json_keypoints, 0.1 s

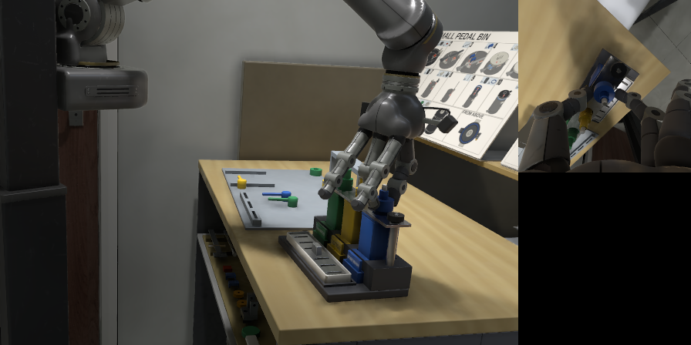R 313 -605 983, -5 0 -100, -99 -9 5, 36, tips 0 -32 176, 30 121 160, 0 28 178, -30 124 157. Base. Camera -450 -1146 1234, 64 73 -24, 76 -65 6
{"arm": {"points": [318.9, -605.2, 1102.5, 340.5, -603.0, 981.2, 284.6, -607.8, 984.1], "thumb": [0.0, -31.5, 176.0], "index": [30.3, 121.3, 160.0], "middle": [0.0, 27.9, 178.0], "ring": [-30.3, 124.4, 157.0]}, "base": [0.0, 0.0, 0.000]}

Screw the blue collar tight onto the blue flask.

{"arm": {"points": [318.8, -605.4, 1102.4, 332.2, -604.0, 981.5, 292.7, -607.0, 983.7], "thumb": [0.0, -27.5, 175.1], "index": [30.3, 125.0, 156.6], "middle": [0.0, 22.9, 177.0], "ring": [-30.3, 124.7, 156.8]}, "base": [-0.2, 0.0, 0.000]}
